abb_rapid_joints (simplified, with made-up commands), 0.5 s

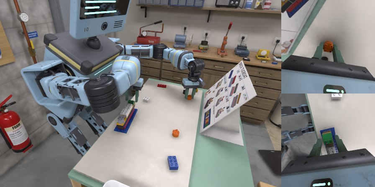R joints 131 18 -89 122 -78 89 7, 347 -24 92, 1 0 -100, 99 11 1, 44. L joints 121 31 -93 69 -88 89 -25, 630 238 29, -1 0 -100, -89 -46 1, 30. Torso joints 382. Base. Camera 648 -690 571, -30 80 -52, 93 37 3
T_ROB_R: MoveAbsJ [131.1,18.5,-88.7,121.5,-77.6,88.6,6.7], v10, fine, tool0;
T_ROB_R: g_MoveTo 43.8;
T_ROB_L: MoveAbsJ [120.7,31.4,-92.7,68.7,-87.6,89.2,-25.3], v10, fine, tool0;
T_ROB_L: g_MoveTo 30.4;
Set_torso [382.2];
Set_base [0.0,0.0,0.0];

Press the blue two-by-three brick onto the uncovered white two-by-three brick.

T_ROB_R: MoveAbsJ [131.6,27.8,-87.0,115.1,-75.8,93.7,-11.8], v200, fine, tool0;
T_ROB_L: MoveAbsJ [122.6,31.5,-91.9,72.1,-86.6,91.4,-22.9], v80, fine, tool0;
T_ROB_L: g_MoveTo 0.3;
Set_torso [384.0];
Set_base [0.0,-0.1,0.0];
